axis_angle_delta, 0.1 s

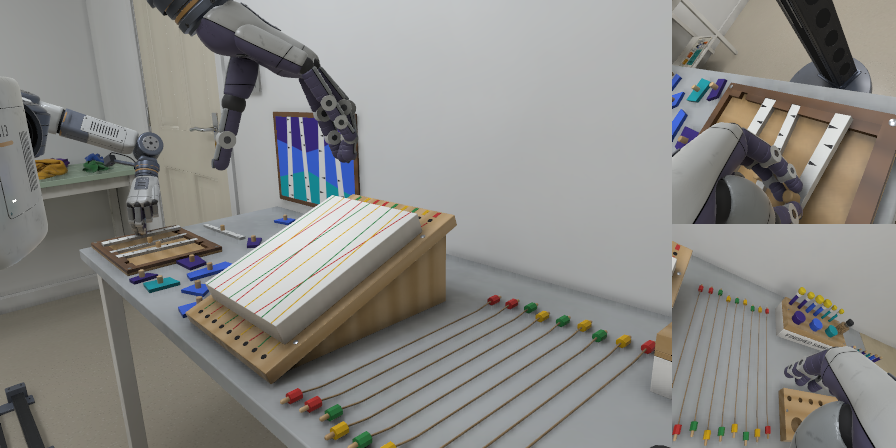R 490 -388 331, 0 0 -100, 100 0 0, 96, tips 15 -12 123, 21 106 124, 4 106 125, -13 107 122, -28 104 102. L 218 538 40, -2 9 -100, 18 98 9, 5, tips 14 -36 124, 25 -56 125, 6 -57 125, -10 -40 64, -21 -39 57. Base. Camera 423 -898 397, 21 94 -27, 97 -24 -5

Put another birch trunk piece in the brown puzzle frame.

right position: 0.0 0.0 0.0
left position: 0.1 -0.1 -0.2; rotation: -0.91 -0.41 0.00 1.6; gripper: 0.2; thumb: 0.1 -0.3 -0.1; index: -0.1 0.3 0.0; middle: 0.1 0.0 0.0; ring: 0.0 0.0 0.1; little: 0.0 0.0 0.0
base: 0.0 0.0 0.0
